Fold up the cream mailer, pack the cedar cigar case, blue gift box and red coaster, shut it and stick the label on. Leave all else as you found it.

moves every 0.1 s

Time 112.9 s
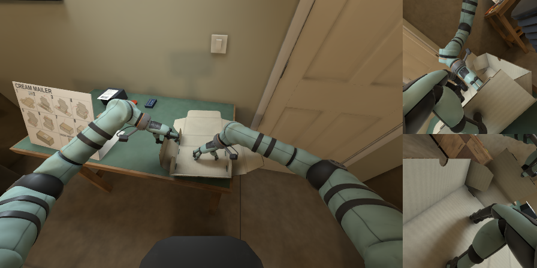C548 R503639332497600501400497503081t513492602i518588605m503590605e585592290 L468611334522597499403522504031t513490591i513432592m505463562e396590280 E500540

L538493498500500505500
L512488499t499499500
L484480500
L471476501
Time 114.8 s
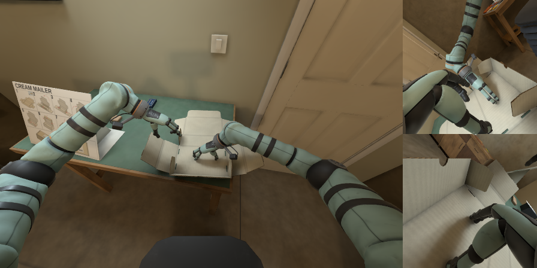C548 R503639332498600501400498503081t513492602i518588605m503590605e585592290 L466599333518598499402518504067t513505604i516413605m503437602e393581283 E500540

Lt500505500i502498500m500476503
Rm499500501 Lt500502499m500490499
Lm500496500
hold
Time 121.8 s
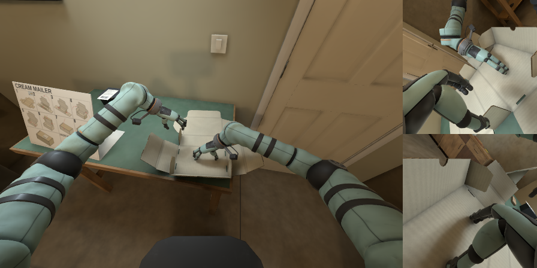C548 R503639332497600501400497503081t513492602i518588605m504590606e585592290 L469610355506598518400505506053t513495605i518430605m503429605e407583291 E500540

L505523525509498505500t500489500i500512500m500512500
L502524514t500490500i500505500m500505500
L500524505502500501500t500491500i500505500m500506500
L500524501t500498499i500504499m500503499
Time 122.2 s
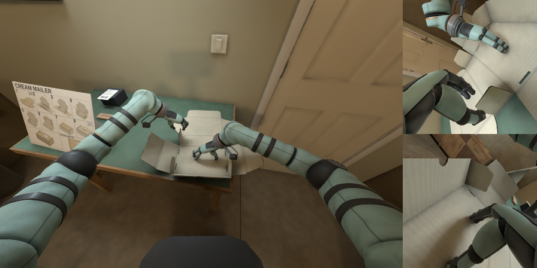C548 R503639332498600501400498503081t513492602i518588605m504590605e585592290 L470621363501597525400500504031t513483605i518440606m503439606e413587292 E500540

L500523500t501489497i500512497m500507498
L500518499t500498500i500501500m500502500
L500511499t500492499i500503500m500502500
Rm500499502 L500505500t499503501i500495501m500498501
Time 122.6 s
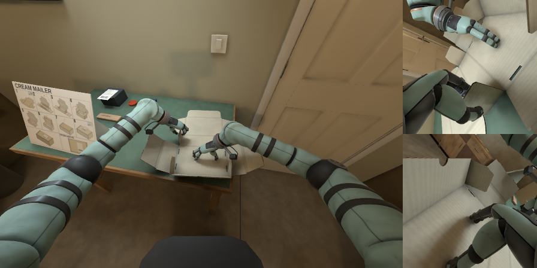C548 R503639332498600501400498503081t513492602i518588605m503590605e585592290 L470629363501597526400500504020t513477604i518446605m503443605e414591291 E500540

Lt500502501
hold
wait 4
Lt500497500m500502500
Lt500494500i500504500m500505500
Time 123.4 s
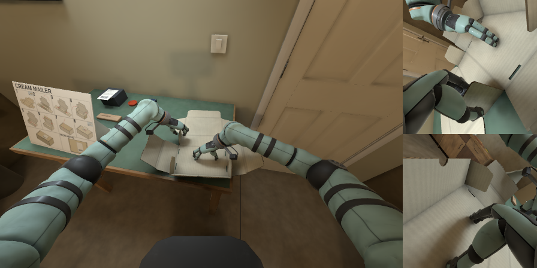C548 R503639332497600501400497503081t513492602i518588605m503590605e585592290 L470630363501597526400500504024t513478605i518442605m503442605e414591291 E500540

Lt500494500m500505500
Lt500494500i500504500m500505500
Lt500495500i500504500m500505500
Lt500495500i500504500m500505500
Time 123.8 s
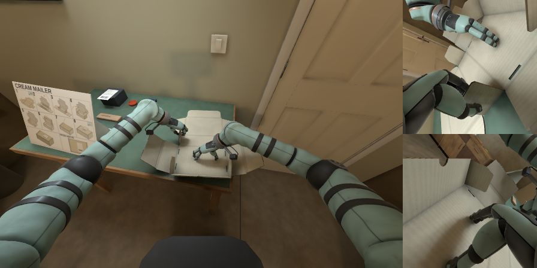C548 R503639332497600501400497503081t513492602i518588605m503590605e585592290 L470630363501597526400500504011t513471605i518447605m503449605e414591291 E500540

Lt500495500i500504500m500505500
Lt499495500i500504500m500505500
Lt499495500i500504501m500505500
Lt500499499i500504500m500501499
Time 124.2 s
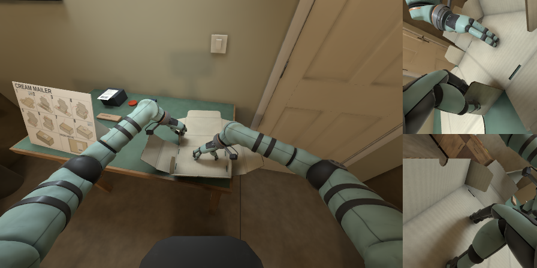C548 R503639332497600501400497503081t513492602i518588605m503590605e585592290 L470630363501597526400500504002t513467605i518452606m503454606e414591291 E500540

Lt500499499i500506500m500500499
Lt500494498i500503499m500503499
Lt501488497i500505498m500505499
Lt501484495i499507496m500506498
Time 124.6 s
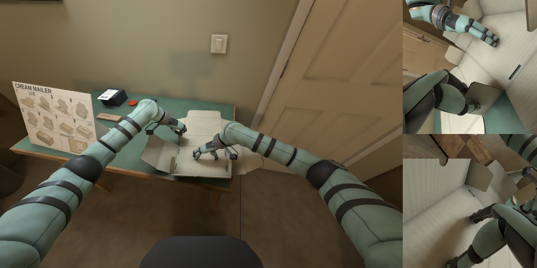C548 R503639332497600501400497503081t513492602i518588605m503590605e585592290 L470630363501597526400500504000t513467605i518455606m503455606e414591291 E500540

hold
Li499507496
Lm501506497
hold
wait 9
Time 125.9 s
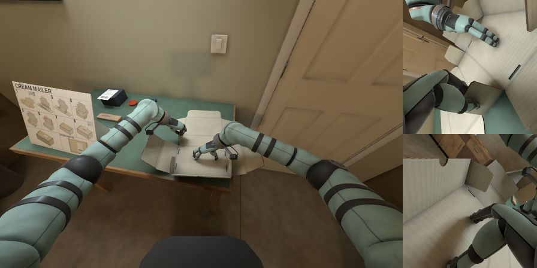C548 R503639332497600501400497503081t513492602i518588605m503590605e585592290 L470630363501597526400500504000t513465605i517454605m503454606e414591291 E500540

L500497497
Rm500498501 L500495494
L500493491
L500492488
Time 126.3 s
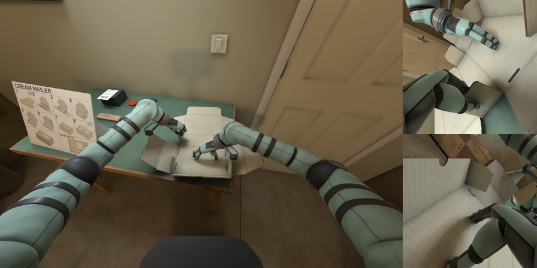C548 R503639332497600501400497503081t514492602i518588605m504590605e585592290 L470628361501597526400500504000t512465605i517454605m503454606e412591289 E500540

L500493485
L500493484
Rm498498501 L500494483
Rm497498501 L500496482
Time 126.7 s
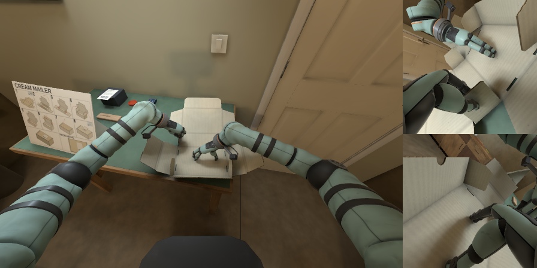C548 R503639332497600501400497503081t514492602i518588605m506590605e585592290 L470626354501596527400500504000t511466605i517455605m503455605e407592286 E500540

L501499481
Rm496498501 L501501482t505485495m500505498
L501504482
Rm495498501 L500507483
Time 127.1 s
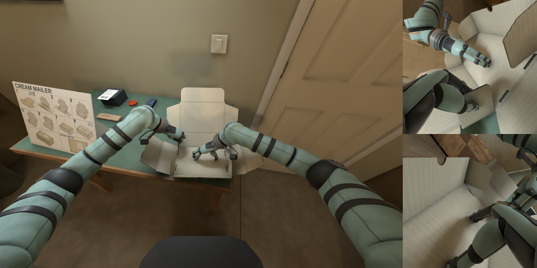C548 R503639332498600501400498503081t514492602i518588605m505590605e585592290 L470626347501596527400500504000t510466605i517454605m503455605e403594283 E500540

L500509485
Rm495497502 L501510486
L501512488
L500512491
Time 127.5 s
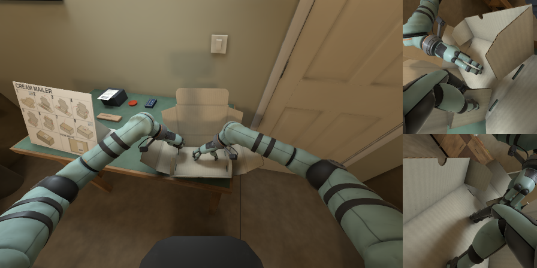C548 R503639332497600501400497502081t513492602i518588605m504590605e585592290 L471630342501596527400500504000t511465605i517453606m503456605e401597279 E500540

L500510494t505485494i500509496m501503499
L500508496
L500507498
L500505498
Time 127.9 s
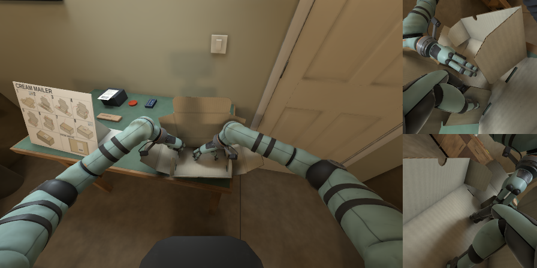C548 R503639332497600501400497502081t513492602i518588605m504590605e585592290 L470632340501596527400500504000t513465605i517453605m503456605e400598278 E500540

hold
Rm496496501
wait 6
Rm497496502
hold
hold
Rm497495502
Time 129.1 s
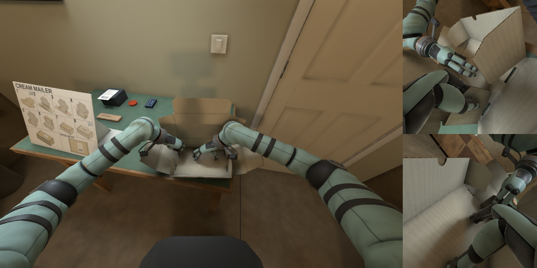C548 R503639332497600501400497502081t513492602i518588605m503590605e585592290 L470632340501596526400500504000t513465605i517453605m503456605e400598277 E500540

R500498500500500500500
R501493500499501499500
R502486500t500499501m500498501
R502476497500502499500t497496501m502503499 Lt502487495i500510496
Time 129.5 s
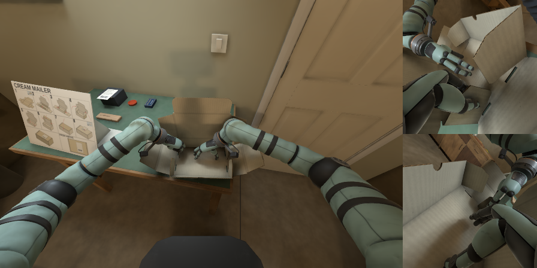C548 R503635331498600500400498503081t516492603i518588605m501586607e586590290 L471632339501596526400500504000t513464605i517453605m503455605e400598276 E500540

R501469494m503504498
R504464486500502499500 L500503499
R507461478500503499500t499500500
R509465472500504498500t499500500
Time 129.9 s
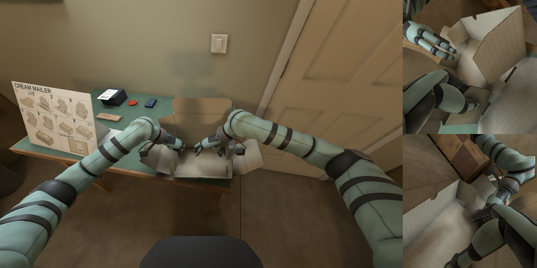C548 R505619324500600501400500507081t513490603i518588605m503590605e592582291 L471632339501596526400500504000t513465605i518453605m504456605e400598276 E500540

R511472468500505498500
R514487461502507500500
R518500455504508500500
R519505452504508500500
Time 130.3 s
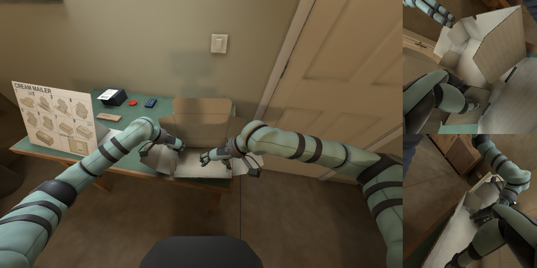C548 R512615307501600506402500519081t513489603i518588605m503590605e604577285 L471632339501596526400500504000t513465605i518453605m504456605e400598277 E500540

R517508455504508500500e523510474
R512514465502506500500e515516476
R507521477501503500500e508518481
R503525488e503519485
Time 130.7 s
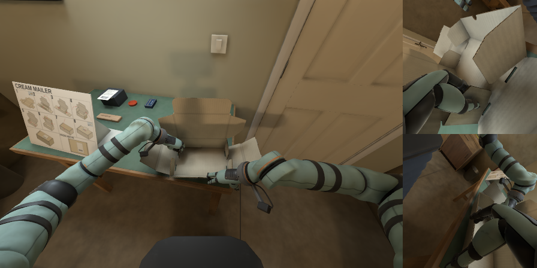C548 R517623294501599510403499526081t513489603i518588605m503590605e611583275 L470632339501596526400500504000t513465605i518453605m504456605e400598277 E500540

R501524496
R501515506
R501506514
R501501517
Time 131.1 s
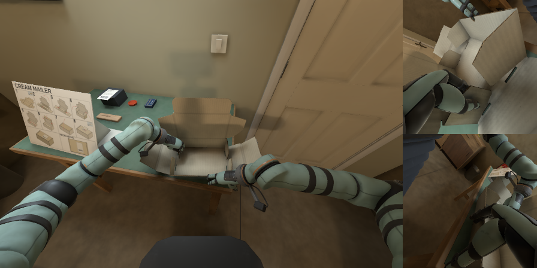C548 R517629298501600510403499526081t513489603i518588605m504590605e611587273 L470632339501596526400500504000t513465605i518453605m504456605e400598277 E500540

R501498517
R501497515
R501497513
R501496510
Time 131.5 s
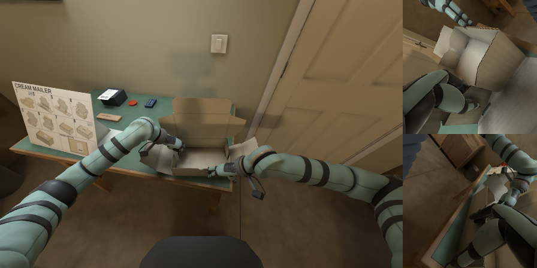C548 R518628304501600510403499526081t513489603i518588605m504590605e610585275 L471632339501596526400500504000t513465605i518453605m504456605e400598277 E500540

R501497507
R500498504
Rm499501500
hold
hold
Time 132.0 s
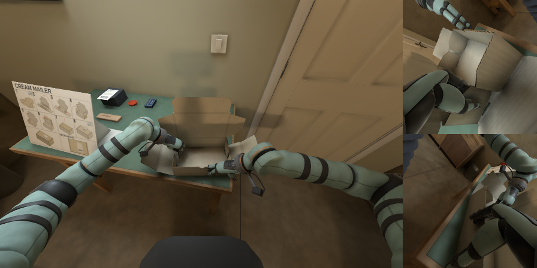C548 R518627306501600510403499526081t513489603i518588605m504588606e610585276 L470632339501596526400500504000t513465605i518453605m504456605e400598277 E500540

Rm498503500 L500505497507500500500
L500506496515500499500
L499506495518500499500
Rm498503499 L499507495518500499500
